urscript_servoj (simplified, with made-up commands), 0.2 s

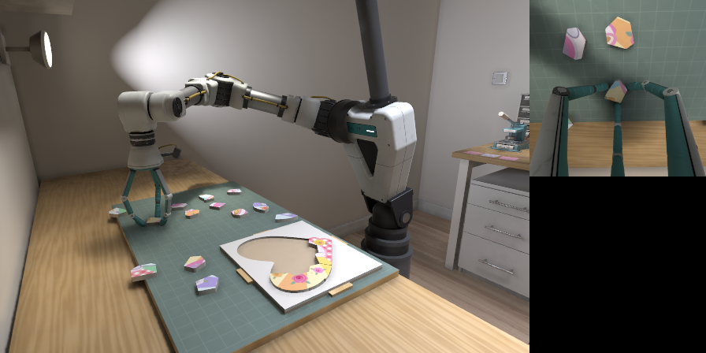R joints 125 31 -107 91 107 -84 -9, 709 -134 827, 0 0 -100, 42 91 0, 43, tips 0 -28 199, 24 14 199, -25 14 199. Torso joints 158. Base. Camera 770 706 1169, -40 -87 -28, -90 43 -3
servoj([2.1890, 0.5396, -1.8630, 1.5869, 1.8633, -1.4643, -0.1541])
rq_move(192)
set_thumb([0.000, -0.028, 0.199])
set_index([0.024, 0.014, 0.199])
set_middle([-0.025, 0.014, 0.199])
set_torso([0.158])
set_base([0.000, 0.000, 0.0000])

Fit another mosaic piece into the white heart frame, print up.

servoj([2.1893, 0.5406, -1.8630, 1.5883, 1.8630, -1.4642, -0.1537])
rq_move(201)
set_thumb([0.000, -0.023, 0.199])
set_index([0.020, 0.012, 0.199])
set_middle([-0.021, 0.012, 0.199])
